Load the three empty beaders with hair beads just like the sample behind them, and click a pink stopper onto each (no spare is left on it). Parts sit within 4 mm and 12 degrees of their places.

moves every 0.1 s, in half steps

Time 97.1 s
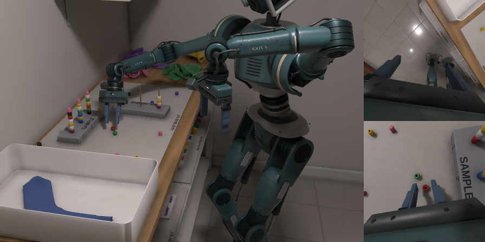C527 R428691615495587450400500510033e483641696 L520635509499600500459500591110e594569503

R500522500
R502538500
R502532500
R500516500500500500474
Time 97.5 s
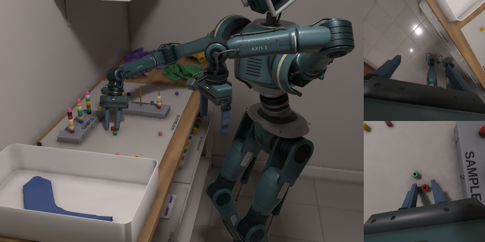C527 R428697615495587451400500510033e483643695 L520635509499600500459500591110e594569503

hold
hold
hold
hold
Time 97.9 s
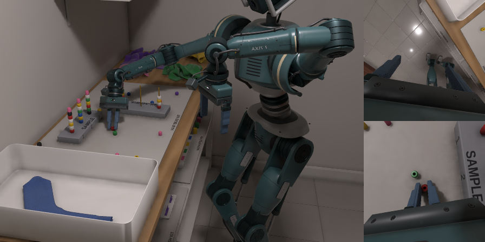C527 R428698615495587451400500509016e483643695 L520635509499600500459500591110e594569503

hold
hold
R508478512
R518456524
R531438541e514466562
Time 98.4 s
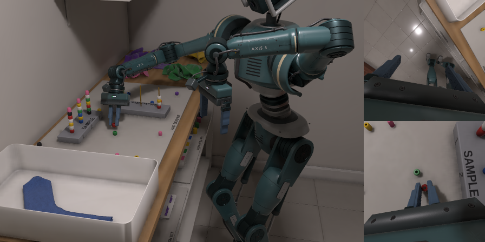C527 R430693617495587451400500510015e484641699 L520635509499600500459500591110e594569503

R547430552
R556430558
R560436559
R565442562
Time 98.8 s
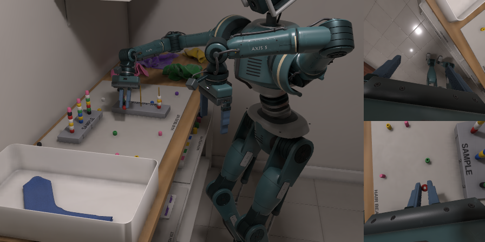C527 R439680628495587450400500510015e490633716 L520635509499600500459500591110e594570503

R567446564
R570452567
R572458568
R574464568
